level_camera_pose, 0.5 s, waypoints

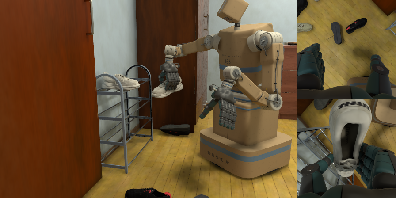R 130 344 1974, -10 99 4, 62 10 -78, 70, tips 0 -52 180, 43 44 184, 14 44 184, -14 44 184, -43 44 184. L 349 427 1367, -37 91 -21, -49 1 87, 156, tips 0 97 180, 43 -93 183, 14 -93 183, -14 -93 183, -43 -93 183. Camera 894, 0 22 98, 100 2 0
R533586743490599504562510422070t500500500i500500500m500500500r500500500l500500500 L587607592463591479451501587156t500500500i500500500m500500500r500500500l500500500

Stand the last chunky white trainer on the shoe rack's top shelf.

R523554730475597499548511413055t500528495i500488498m500488498r500488498l500488498 L587607592463591479451500587156
